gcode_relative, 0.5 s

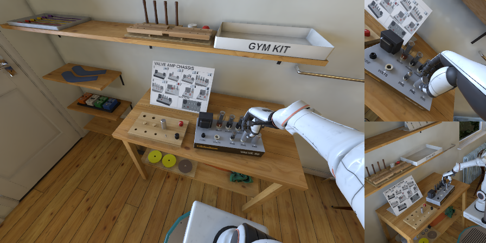R 528 14 138, 4 2 -100, 97 25 5, 18, tips 21 47 176, 33 87 178, 8 87 178, -15 61 79, -31 60 72. Base. Head 19 47. Camera 16 182 680, 64 22 -73, 32 -95 0

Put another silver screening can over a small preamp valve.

G91 G1 X-0.5 Y0.2 Z-19.4 A0.0 B0.0 C0.0 S3.8
